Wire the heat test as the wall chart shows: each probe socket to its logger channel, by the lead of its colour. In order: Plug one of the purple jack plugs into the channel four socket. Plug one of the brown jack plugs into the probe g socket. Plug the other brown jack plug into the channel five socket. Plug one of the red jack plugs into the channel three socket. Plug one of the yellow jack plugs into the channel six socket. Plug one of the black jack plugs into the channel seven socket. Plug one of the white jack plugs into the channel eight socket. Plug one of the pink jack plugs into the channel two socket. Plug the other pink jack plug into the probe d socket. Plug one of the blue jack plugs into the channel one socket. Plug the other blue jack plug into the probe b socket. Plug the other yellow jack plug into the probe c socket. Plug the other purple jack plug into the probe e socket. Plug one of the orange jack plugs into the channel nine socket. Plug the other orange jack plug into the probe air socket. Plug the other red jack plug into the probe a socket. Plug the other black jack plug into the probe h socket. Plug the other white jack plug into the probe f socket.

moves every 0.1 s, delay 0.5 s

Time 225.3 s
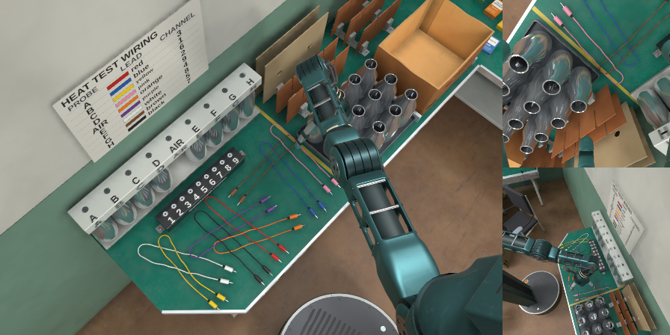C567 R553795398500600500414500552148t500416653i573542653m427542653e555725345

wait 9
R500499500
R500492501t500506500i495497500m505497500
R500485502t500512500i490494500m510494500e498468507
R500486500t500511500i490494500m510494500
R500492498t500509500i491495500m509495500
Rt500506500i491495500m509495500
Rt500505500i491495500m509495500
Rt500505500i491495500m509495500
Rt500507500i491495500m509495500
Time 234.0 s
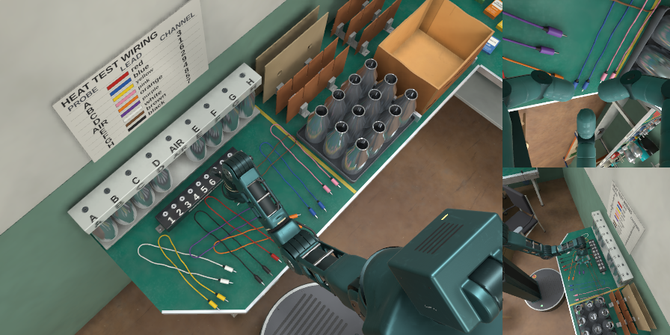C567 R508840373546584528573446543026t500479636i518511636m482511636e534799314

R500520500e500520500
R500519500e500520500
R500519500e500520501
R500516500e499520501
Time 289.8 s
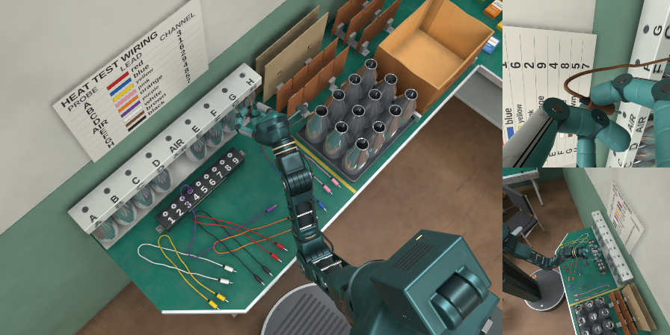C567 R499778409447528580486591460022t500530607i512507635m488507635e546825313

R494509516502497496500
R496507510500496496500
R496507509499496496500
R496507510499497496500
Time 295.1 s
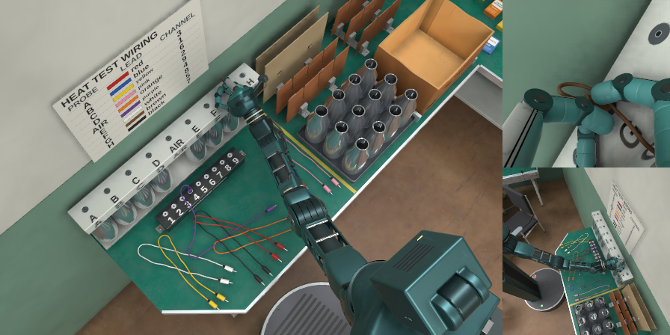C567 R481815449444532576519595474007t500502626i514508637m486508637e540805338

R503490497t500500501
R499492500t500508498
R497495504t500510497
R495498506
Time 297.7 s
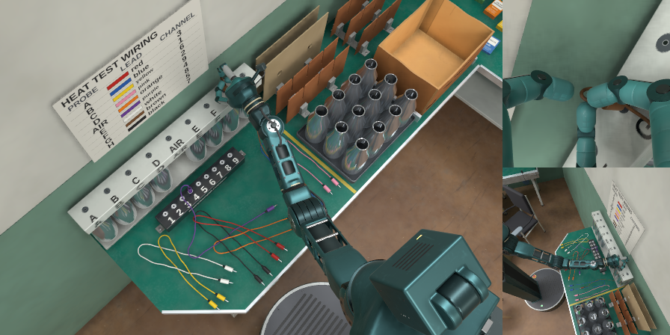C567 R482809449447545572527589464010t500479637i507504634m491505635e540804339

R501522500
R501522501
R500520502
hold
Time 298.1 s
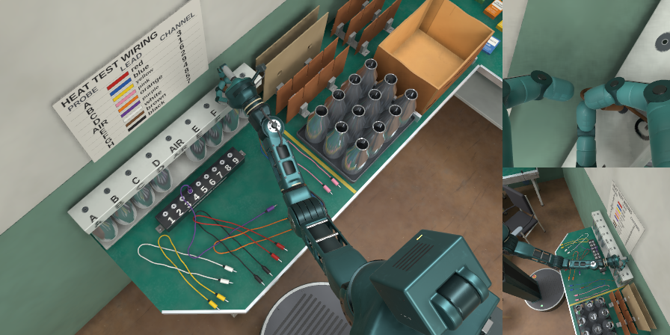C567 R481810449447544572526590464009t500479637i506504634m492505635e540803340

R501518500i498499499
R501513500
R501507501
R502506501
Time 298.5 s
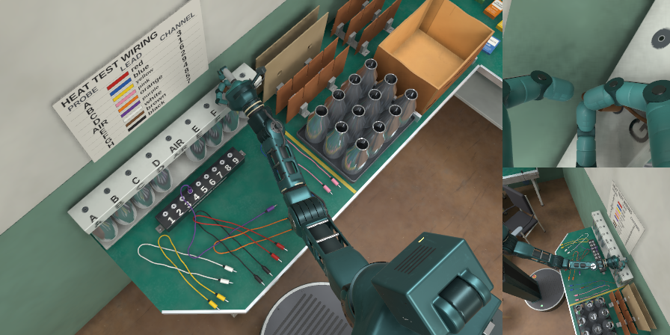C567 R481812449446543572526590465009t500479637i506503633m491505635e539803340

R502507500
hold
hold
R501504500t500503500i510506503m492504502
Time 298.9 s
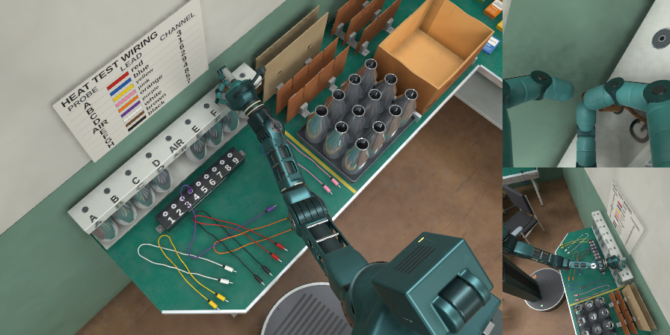C567 R481812449447544572527590464009t500479637i506504633m491505635e539803340

R502501499t500501500i515509503m488507502
R504501496t500499500i517510503m486508502
R506495492t500498500i508504501m493504501
R509495487500501501500t500499500i501500500m499501500
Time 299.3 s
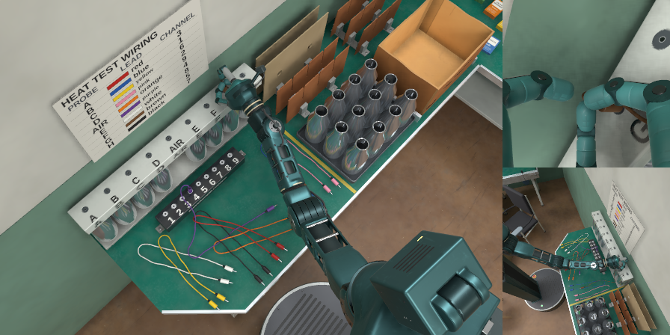C567 R481812449447545572527590464009t500479637i506504634m491505635e539803340

R512493485499502504500m502499500
R516492485498507513500i498499500
R519490485496512522500
R520490484496514528500i499499500
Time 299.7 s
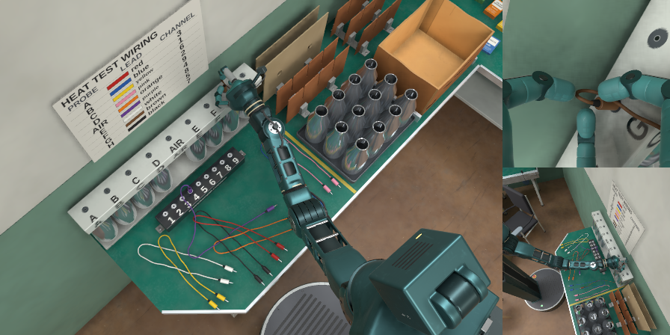C567 R483812448447546572527589463030t500479637i521512636m479512637e541806338

R521490485496515531500
R522495485496516532500
R522498485497516532500
R522500486499516533500
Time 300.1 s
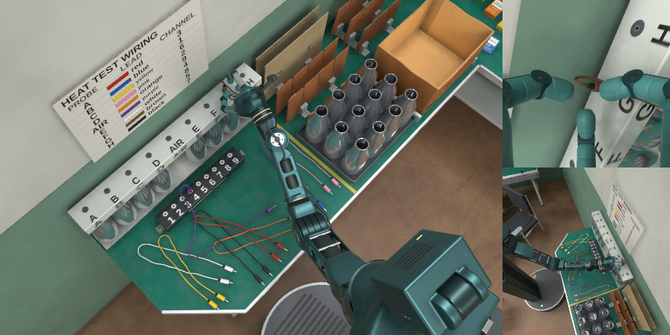C567 R490808441447538576506591458027t500479637i519511636m481511637e544814329

R523502486500516533500
R523505486502516532500
R522508486503515532500
R522510486505515532500
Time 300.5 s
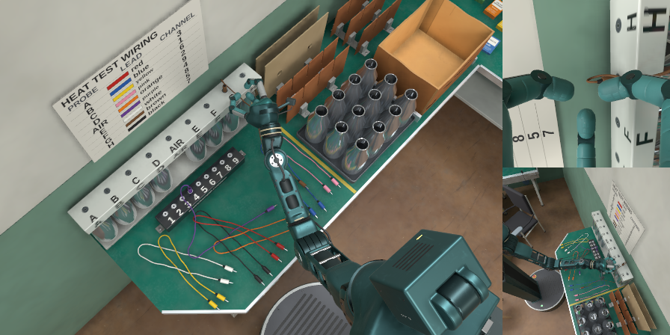C567 R500805435453518586454579459027t500479637i518511636m481511637e545822319

R521512486506515532500
R521514485507516532500
R521515484507516532500
R519515484508516531500
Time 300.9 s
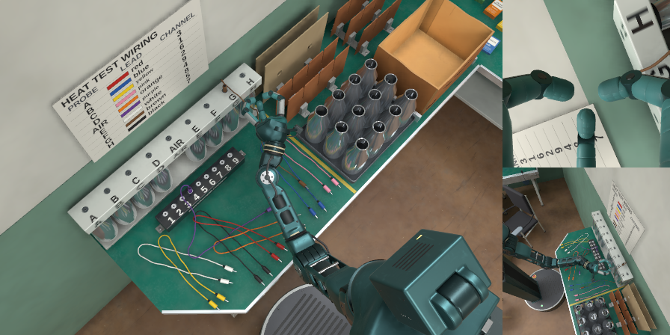C567 R511805429470496595415546476026t500479637i518511636m481511637e544825312

R519516484509516531500
R519518484510517530500
R518519483511518529500
R516519483511519529500
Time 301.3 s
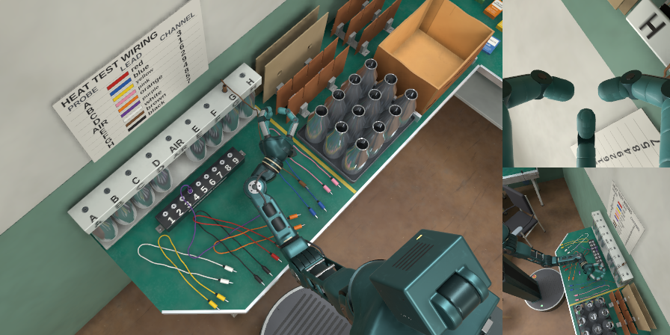C567 R521810422500477597400501500026t500479637i518511636m481511637e541824311

R515519484510519529500
R515518485510519528500
R514518485511520528500
R513519486511522527500
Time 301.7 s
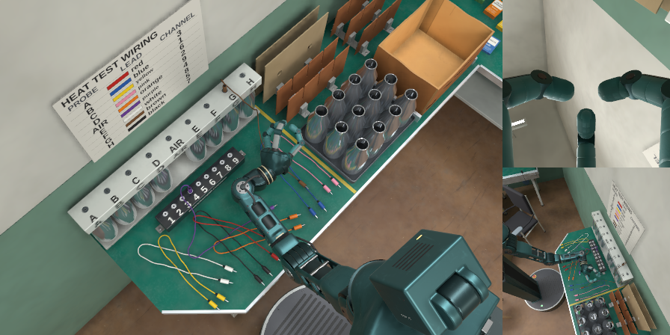C567 R531817414536469588413456521026t500479637i518511636m481511637e535821315

R511520487510522527500
R509520488510522527500
R507520489510523526500
R505521490510523526500
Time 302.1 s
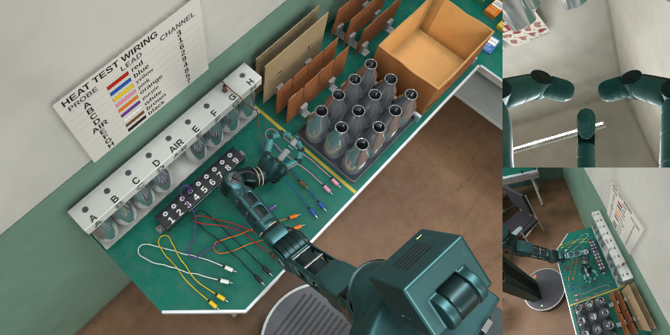C567 R539826406571479567448421531026t500479637i518511636m481511637e529814321

R504522491509523525500
R503523493509524525500
R501523494510525525500
R500524496510525524500
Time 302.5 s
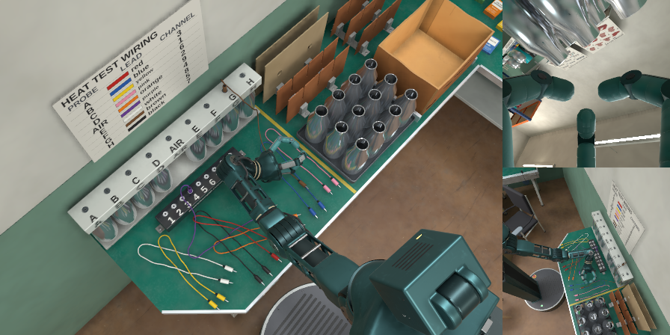C567 R543835399593504537494404527026t500479637i518511636m481511637e526807329

R500525497509526523500
R500525497508526523500
R500525499508526522500
R501526500508526521500
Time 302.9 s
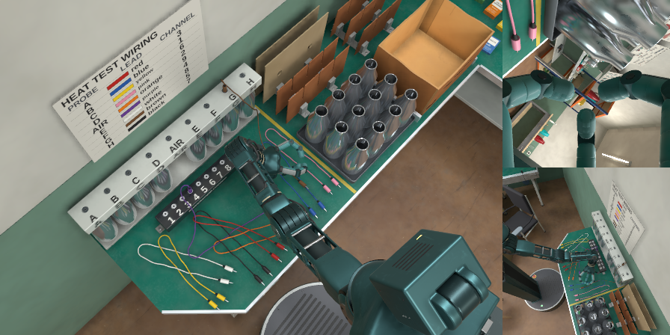C567 R544847395593537505537407506026t500479637i518511636m481511637e530802336

R502525500507525520500
R502519499505520516500
R501512500503513511500
R500507500502507506500
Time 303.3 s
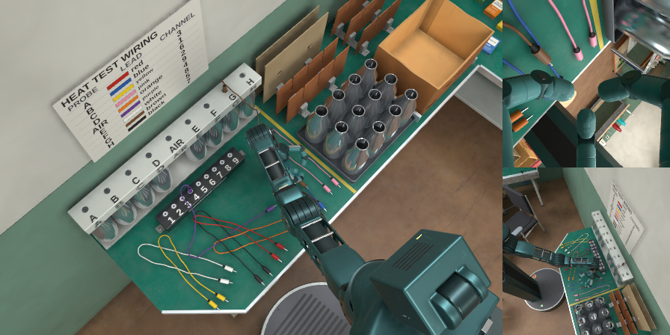C567 R543859393571567478562426474026t500479637i518511636m481511637e538802340

R500502500
hold
hold
Rt500502505
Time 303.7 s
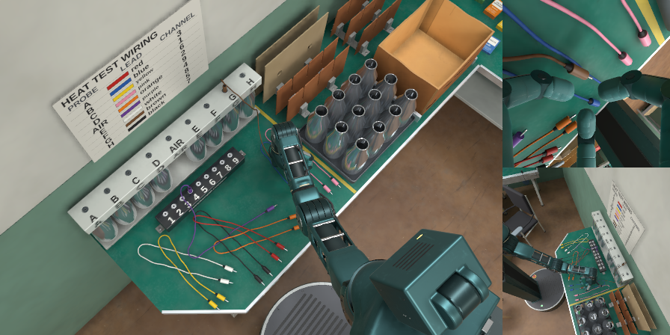C567 R543868393544583466566444449026t500479637i518511636m481511637e546806340

Rt500507508
Rt500512502
Rt500520491
Rt500521488
Rt500520486
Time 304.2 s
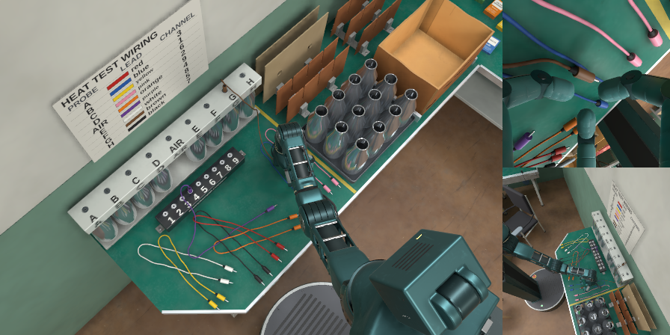C567 R543868393542584466566446447026t500479637i518511636m481511637e547806339

Rt500518485
Rt500517484
Rt500515485
Rt500513485
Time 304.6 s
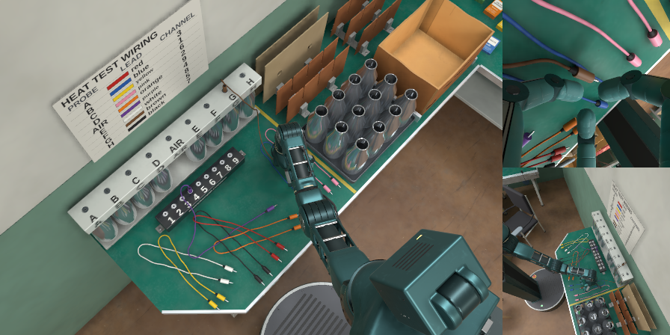C567 R543868393542584466566446447015t500495637i518511636m481511637e547806339

Rt500508490
hold
R500501500
R501504500500503500500t500501500
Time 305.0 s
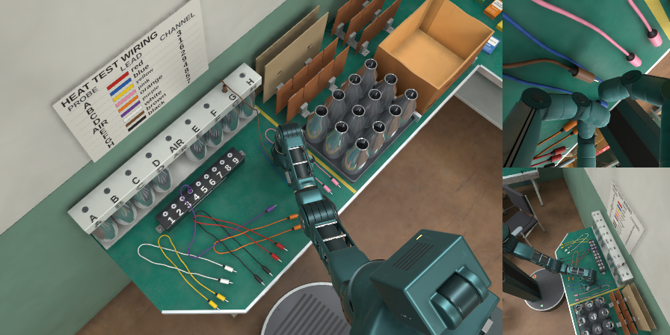C567 R543868393542584466566446447025t500519618i518511636m481511637e547806339

R502508499500506500500
R502510499500507499500
R502512500500508499500
R502514500500507500500t500499498
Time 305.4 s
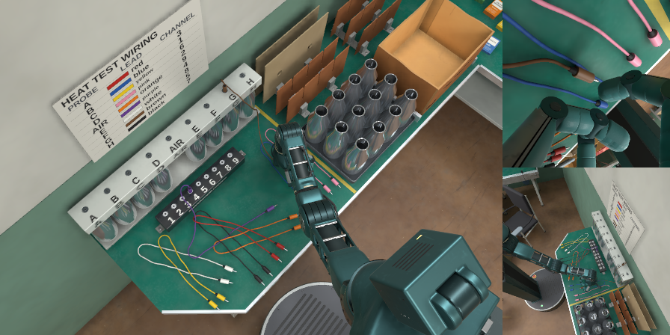C567 R543868393542584466566446447031t500529606i518511636m481511637e547806339

R502515500500505500500
R501514499500503500500
R500511500
R500506500
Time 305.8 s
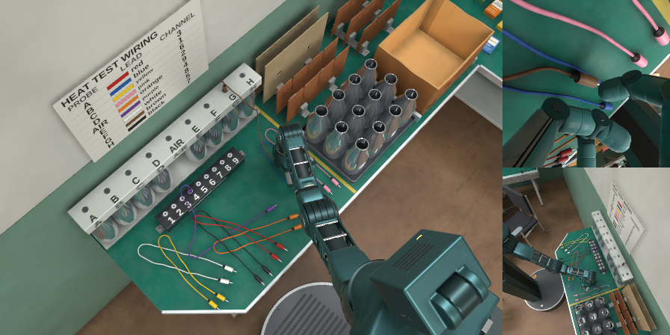C567 R544872392540584462560445442032t500530607i518511636m481511637e547805341

Rt500501501
Rt500501502
R500500500
hold
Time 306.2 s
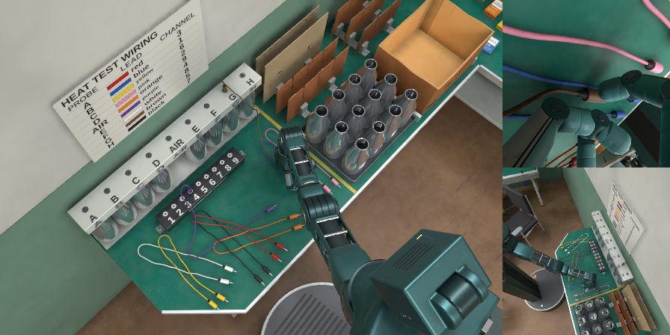C567 R544878392537583459556445438031t500529605i518511636m481511637e547802343

Rt500499498i493496502m507496502
hold
Ri489493493m512493492
Ri488493490m511493490
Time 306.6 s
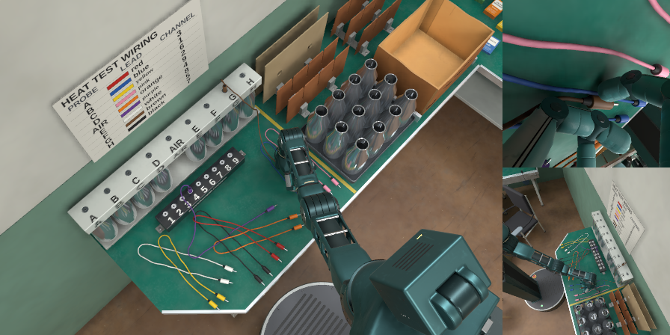C567 R544879392537583459556445438032t500530606i518511636m481511637e547802343

Rm509495491
Rt500501501m509495494
Ri491495494
Rt500501502
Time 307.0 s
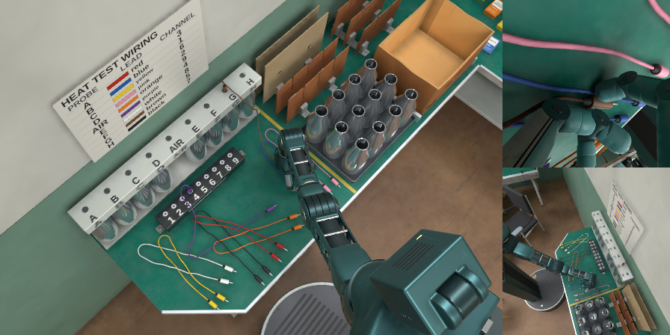C567 R544879392537584460556445438023t500529604i513507637m487508638e547802343

hold
hold
Rt500499498
R500496500
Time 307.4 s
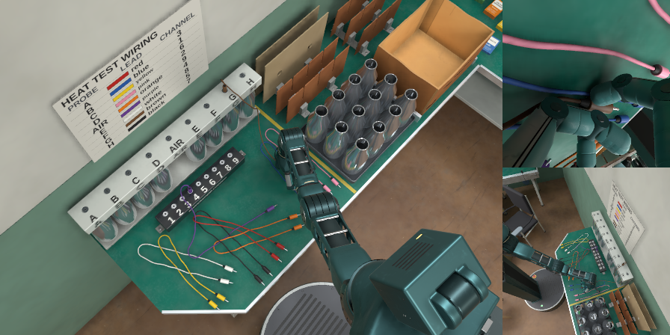C567 R544879392537583459556445438022t500529605i512507635m487507635e547802343

R500488500
R500483500
R500480500
R500484499
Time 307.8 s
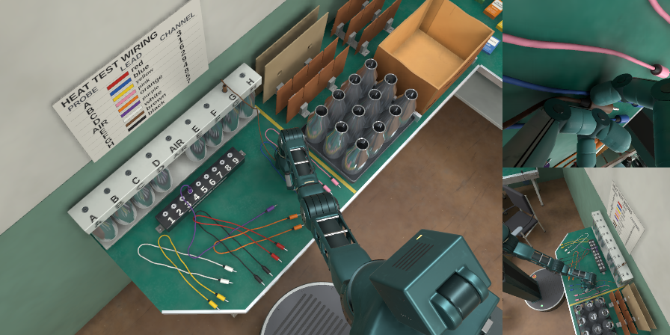C567 R544879392537583459556445438022t500530607i512507635m487507635e547802343

R500492500
hold
hold
hold
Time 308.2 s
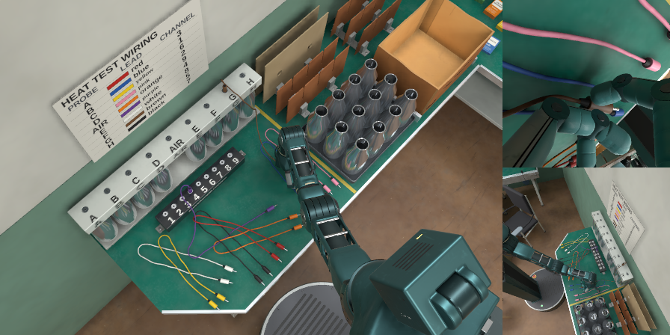C567 R544874392537584460556445438022t500529604i512507635m487507635e548805341

hold
hold
R493493501503500504500
R485485502506500507500
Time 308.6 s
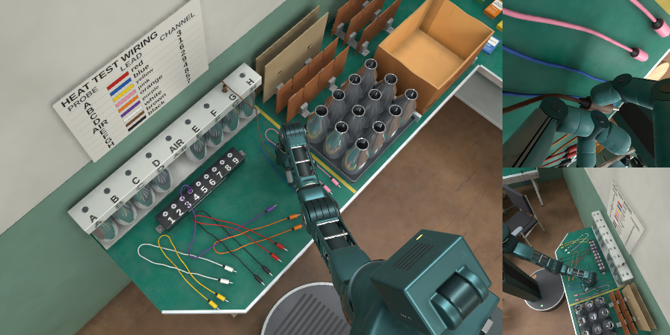C567 R544870392537584459556445438022t500529605i512507635m487507635e548805341

R478478501508500510500
R474474500509499512500
R473473497509497513500
R473473495508496514500
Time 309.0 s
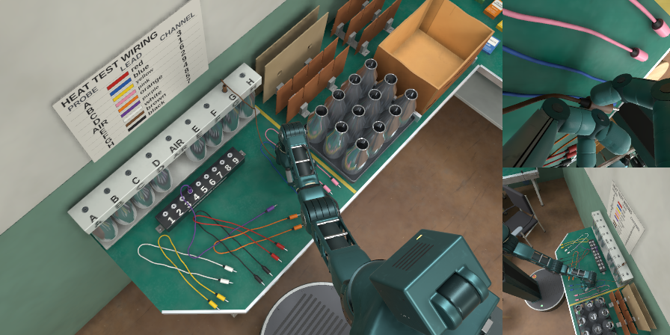C567 R544870392537584460557446438022t500529604i512507635m488507635e548806340

R474475495508495514500
R474478495508495513500
R473480495508495513500
R473480497509496514500
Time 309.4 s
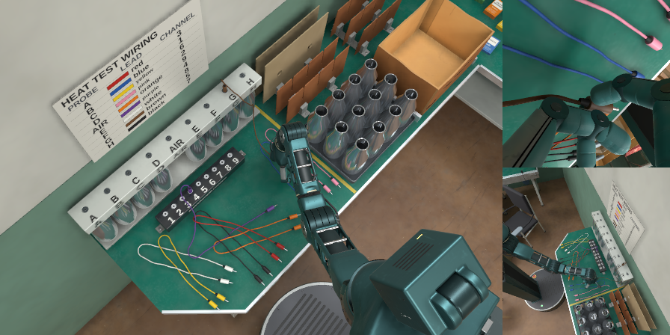C567 R532859393520594474566467433022t500529604i512507635m488507635e548812334

R473482498509497514500
R473482499509499514500
R474483500509501514500
R475484501510502514500
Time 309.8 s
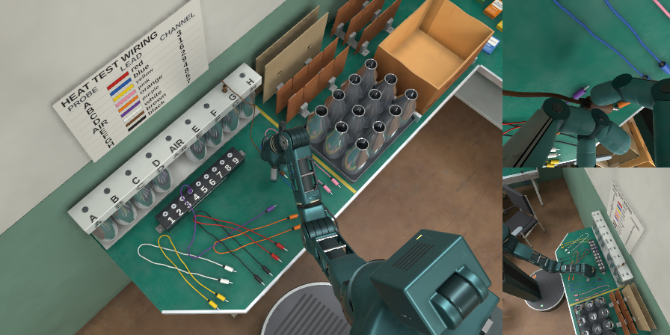C567 R521850391504599486575488435021t500529605i512507635m488507635e548816329

R478486503510504514500
R480486504509506513500
R482485505509506513500
R483486505509506513500
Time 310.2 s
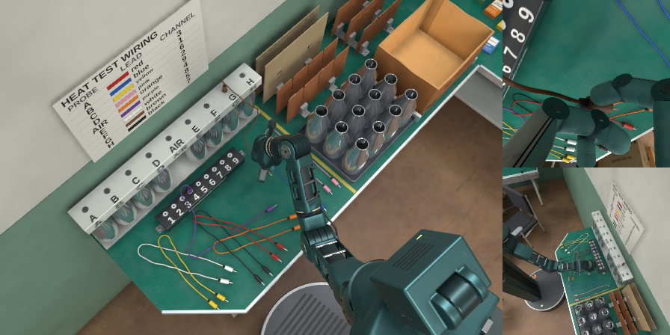C567 R509841391483599501577513437022t500529604i512507635m488507635e548819324

R482486504510505513500
R481487502511503513500
R479488500511500513500
R477490499511497513500
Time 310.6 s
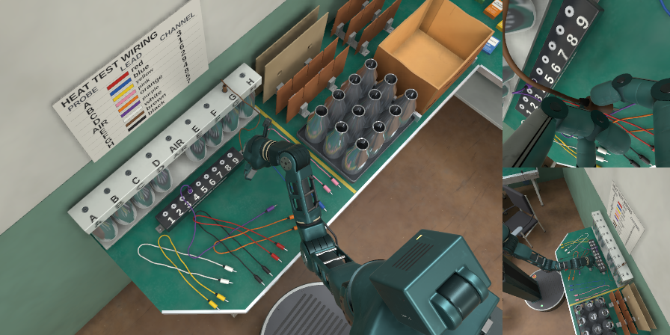C567 R498834393465592516567537436021t500529605i512507635m488507635e549823318

R475494497511494512500
R473497495511492510500
R473500494510491509500
R475503494509492509500
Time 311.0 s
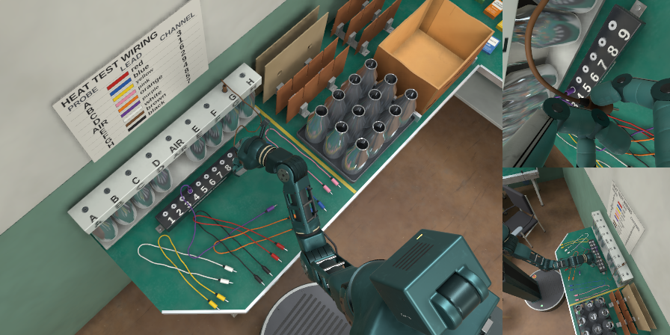C567 R490828395449580532554559440022t500529604i512507635m488507635e549826312

R478504496508493508500
R481504497507494508500
R484504499506496508500
R486506501505497507500
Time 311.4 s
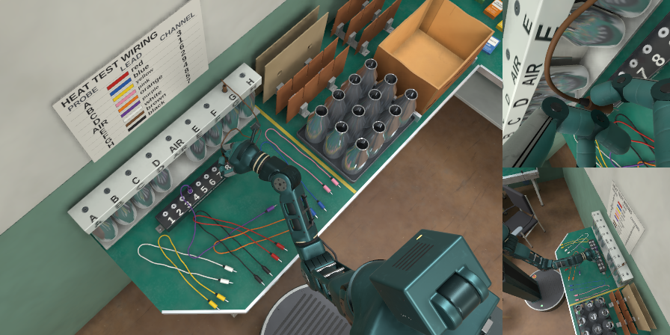C567 R478825393433564538548576456022t500529604i512507635m488507635e549827308

R487506503505498507500
R490507505504500507500
R493510506503502506500
R494513507503503505500
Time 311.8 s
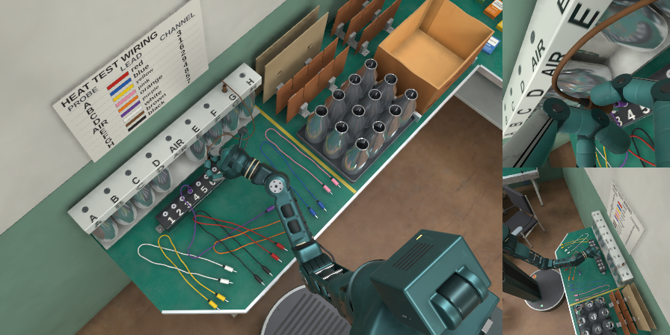C567 R468826392423551538542586470021t500529605i512507635m488507635e548828307

R494519507502503504500
R494525505501503503500
R494534497501501501500
R494541490
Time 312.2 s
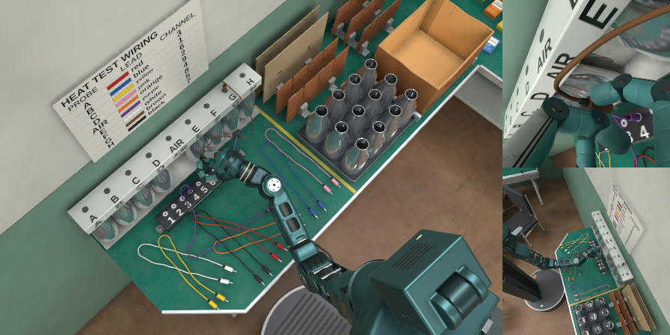C567 R463830394417540539533591476021t500529604i512507635m488507635e547827308

R495539485500500499500
R496532484
R498523489
R499515495
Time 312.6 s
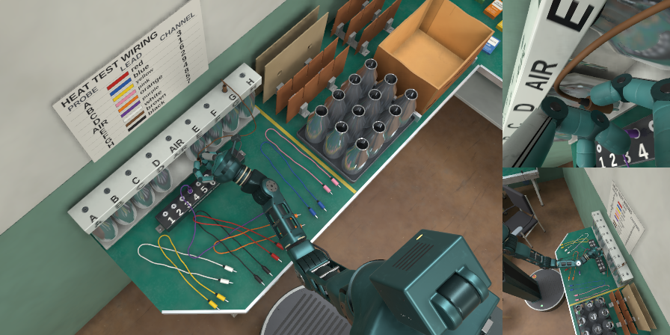C567 R460839396417535544527593477021t500529605i512507635m488507635e545826310

R499508499
hold
hold
hold
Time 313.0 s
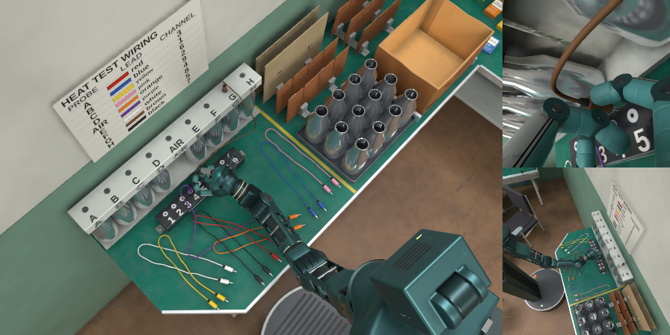C567 R458855390417536544528593477022t500529604i512507635m488507635e543826309

R500502498501500502500
R500504498503500504500
R501505499502500503500
R501505500
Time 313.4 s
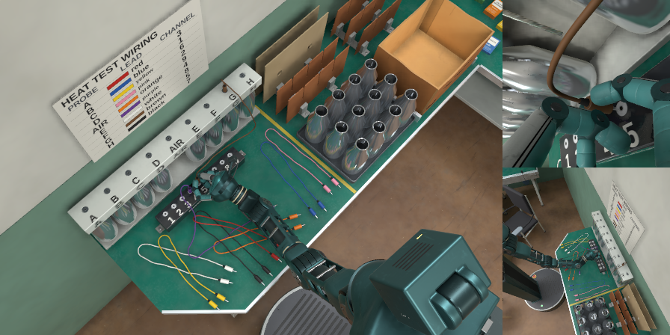C567 R458858389417536544528593477022t500529604i512507635m488507635e543825310

R501507499
R501509499
R501510499
R501512499499500499500
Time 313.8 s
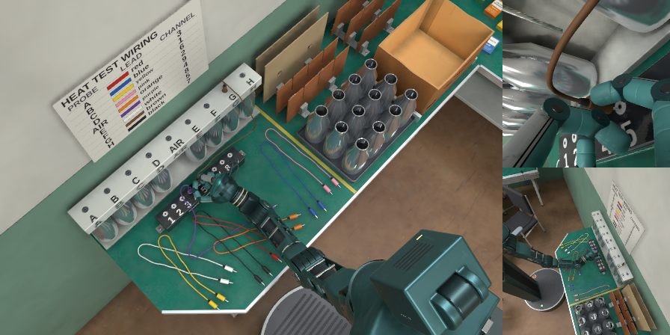C567 R458859389416531544524595479021t500529604i512507635m488507635e541825311

Rt500500501
Rt500501502
hold
hold
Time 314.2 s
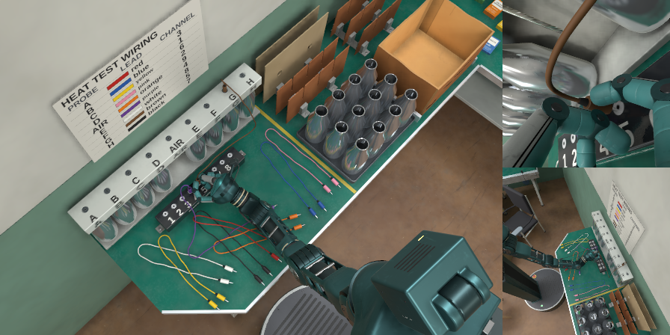C567 R458859389416530545523595480021t500529604i512507635m488507635e541824313

R500506498t500499498
R501503499
R501499500
R501495501
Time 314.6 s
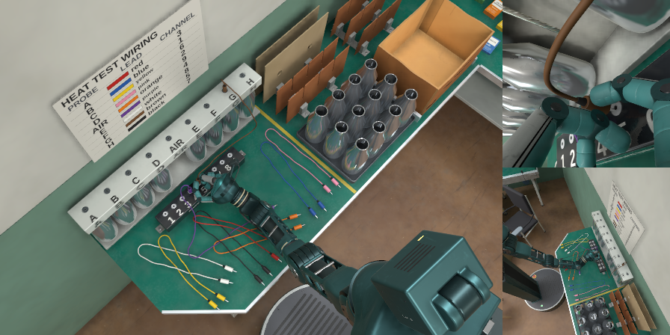C567 R458860389416530545523595480022t500529606i512507635m488507635e540823313

R501495501
hold
hold
hold
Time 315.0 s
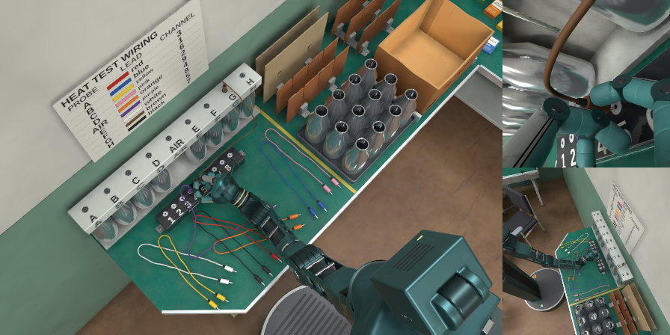C567 R459860389416531544524595479021t500529604i512507635m488507635e541824312

R497500500502500496500
R495500500504501493500
R496500500503501495500
R499502499501500498500
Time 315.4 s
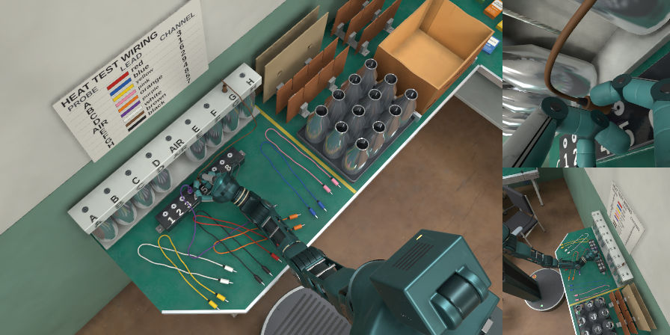C567 R459858389416531544524595479021t500529604i512507635m488507635e542825311

R500503500
R500503500
R501504500
R502505499
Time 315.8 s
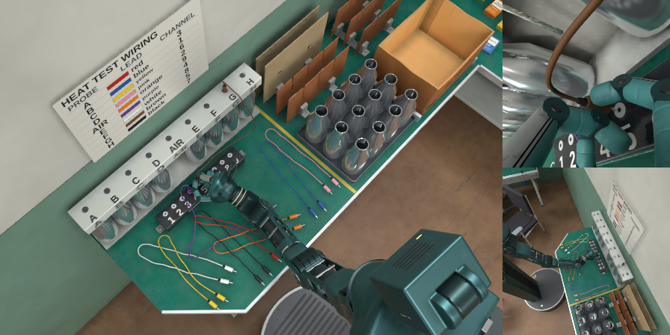C567 R457859389419535546531594482021t500528604i512507635m488507635e542825310

R502506499
R501507499
R501508499
R501509499
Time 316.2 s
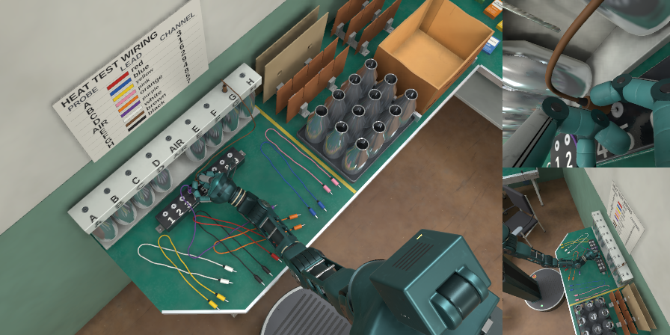C567 R458860389419535546531593483021t500529604i512507635m488507635e542825311

R500507500
hold
hold
hold
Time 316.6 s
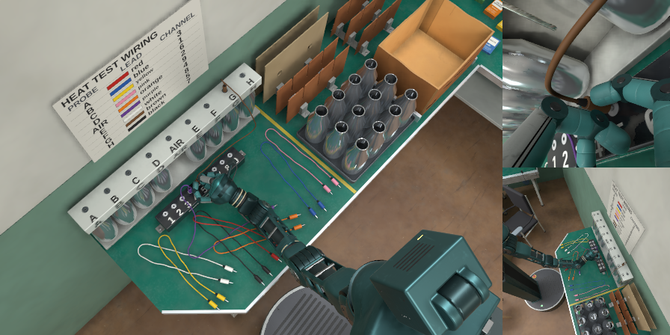C567 R458862389418535546531594483021t500528604i512507635m488507635e541824312

R501504499i492495495m508496495
R501501498498500498500i496498498m504498498
R502496497496499494500i499500500m501500500
R505489496495500491500t500499501i501500500m499500500
